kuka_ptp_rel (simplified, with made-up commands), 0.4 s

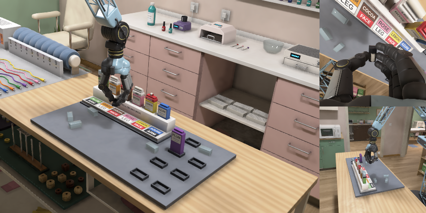R joints -19 44 1 103 -6 32 58, 695 219 1006, 3 -3 -100, 84 -54 4, 15, tips 0 -20 175, 30 16 178, 0 18 178, -30 17 178. Torso joints 679. Camera 172 -1129 1692, 43 79 -44, 89 -44 8

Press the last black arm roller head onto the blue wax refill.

PTP_REL {A1 6.03, A2 0.30, A3 4.42, A4 -4.79, A5 -4.21, A6 3.84, A7 -15.36}
GRIP(0.4)
